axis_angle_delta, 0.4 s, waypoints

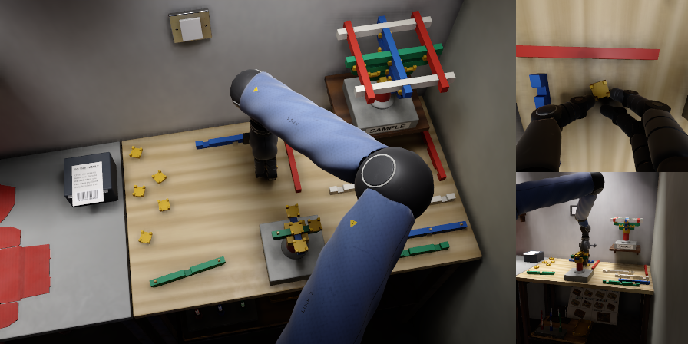R 854 -68 25, -3 -2 -100, -91 -42 4, 15, tips 0 -22 176, 15 22 178, -15 8 176. Base. Camera 169 -286 1343, 44 15 -88, 30 -95 -1

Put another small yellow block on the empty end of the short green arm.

position: -0.6 -0.2 2.4; rotation: 0.04 0.10 -0.99 0.5; gripper: 0.0; thumb: 0.0 0.4 -0.1; index: 0.0 -0.6 -0.2; middle: 0.0 0.0 0.0
base: 0.0 0.0 0.0
